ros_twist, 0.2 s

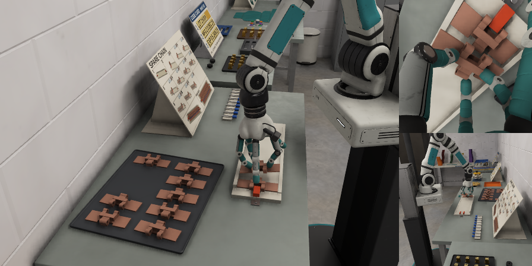R 411 168 62, -12 11 -99, 79 -59 -17, 40, tips 0 -27 147, 102 -33 138, 18 24 147, -15 22 146, -103 -33 138. Base. Camera 682 1087 703, -9 -86 -50, -99 11 -2

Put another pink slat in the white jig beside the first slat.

twist: {linear: {x: -0.001, y: -0.001, z: -0.034}, angular: {x: -0.01, y: 0.07, z: -0.07}}
gripper: {position: 0.025}
thumb: {thumb_x: 0.000, thumb_y: 0.000, thumb_z: 0.000}
index: {index_x: 0.000, index_y: 0.000, index_z: 0.000}
middle: {middle_x: 0.000, middle_y: 0.000, middle_z: 0.000}
ring: {ring_x: 0.000, ring_y: 0.000, ring_z: 0.000}
little: {little_x: 0.000, little_y: 0.000, little_z: 0.000}
cmd_vel: {linear: {x: 0.000, y: 0.000}, angular: {z: 0.00}}
